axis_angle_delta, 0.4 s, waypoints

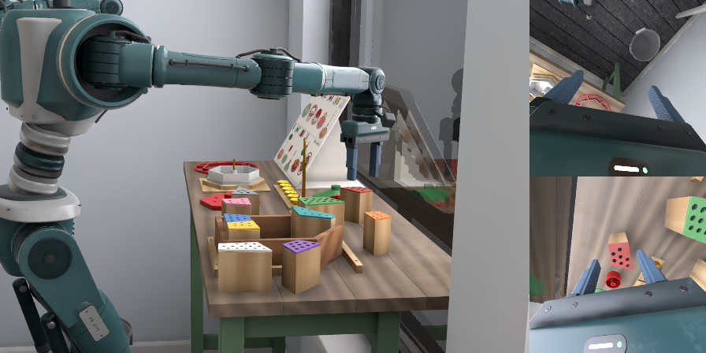R 625 -271 952, -1 1 -100, -98 -19 1, 63. L 305 484 1105, 0 0 -100, 0 100 0, 110. Base. Camera -463 -1706 1305, 49 85 -20, 87 -50 1

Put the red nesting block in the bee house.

right position: -0.4 0.3 -3.9; rotation: -0.51 -0.86 -0.01 0.9
left position: 0.0 0.0 0.0
base: 0.0 0.0 0.0
